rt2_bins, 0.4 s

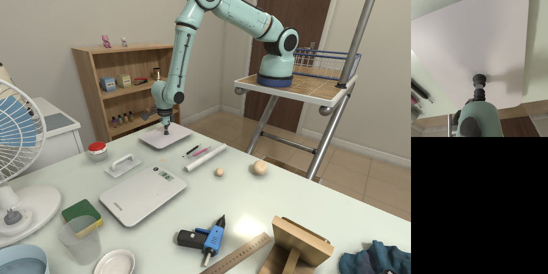R 743 -330 27, 0 0 -100, -2 -100 0, 0. Camera 1268 335 471, -68 -56 -48, -64 77 2

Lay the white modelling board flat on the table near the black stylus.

0 128 130 128 128 128 128 255
